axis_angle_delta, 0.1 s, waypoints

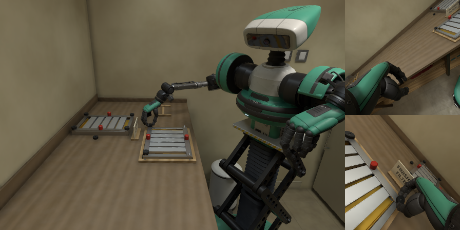R 353 -480 51, 1 0 -100, 99 -17 1, 18, tips 15 30 124, 23 62 125, 6 63 125, -10 42 56, -22 42 51. L 327 310 285, -1 0 -100, -88 48 1, 16, tips 15 -31 125, 23 -61 126, 7 -62 126, -10 -40 66, -21 -39 59. Base. Camera 844 552 573, -49 -79 -38, -86 52 3

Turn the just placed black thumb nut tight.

right position: 0.0 0.0 0.1; rotation: 0.03 0.14 -0.99 3.5; gripper: 0.4; thumb: 0.3 2.7 -1.1; index: -0.1 -1.0 -0.3; middle: 0.0 -1.3 -0.6; ring: 0.0 0.1 -0.1; little: 0.1 -0.1 0.0
left position: 0.0 0.0 -0.1; rotation: 0.75 0.16 -0.64 0.3; gripper: 1.6; thumb: 0.0 0.0 0.0; index: 0.0 0.1 -0.1; middle: 0.0 0.1 -0.1; ring: 0.0 0.0 0.0; little: 0.0 0.0 -0.1
base: 0.0 0.0 0.0
